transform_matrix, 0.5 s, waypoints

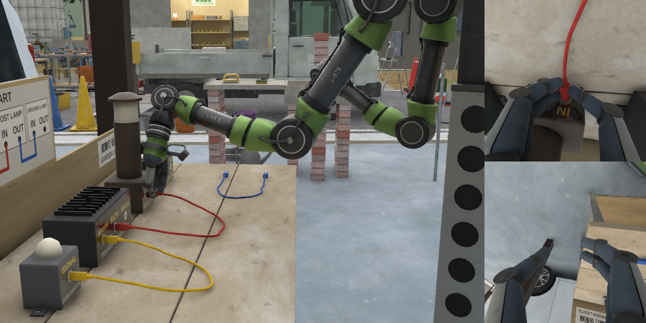R 538 -262 952, 33 -3 -94, -57 79 -22, 46, tips 0 -32 146, 12 31 147, -12 31 147. L 594 434 876, 18 -9 -98, -37 92 -15, 8, tips 0 13 144, 12 -12 146, -12 -12 146. Base. Camera -399 1438 1290, 56 -79 -23, -82 -58 -1
right matrix: -0.757 -0.566 0.327 0.538 -0.606 0.795 -0.029 -0.262 -0.243 -0.220 -0.945 0.952; gripper: 0.046; thumb: 0.000 -0.032 0.146; index: 0.012 0.031 0.147; middle: -0.012 0.031 0.147
left matrix: -0.910 -0.370 0.184 0.594 -0.390 0.917 -0.086 0.434 -0.137 -0.150 -0.979 0.876; gripper: 0.008; thumb: 0.000 0.013 0.144; index: 0.012 -0.012 0.146; middle: -0.012 -0.012 0.146
base: 0.000 0.000 0.000

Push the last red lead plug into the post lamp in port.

right matrix: -0.757 -0.566 0.326 0.538 -0.607 0.794 -0.031 -0.262 -0.241 -0.221 -0.945 0.952; gripper: 0.047; index: 0.012 0.032 0.147; middle: -0.012 0.032 0.147
left matrix: -0.908 -0.372 0.191 0.604 -0.393 0.916 -0.082 0.438 -0.144 -0.150 -0.978 0.876; gripper: 0.000; thumb: 0.000 -0.009 0.132; index: 0.012 0.006 0.138; middle: -0.012 0.007 0.137
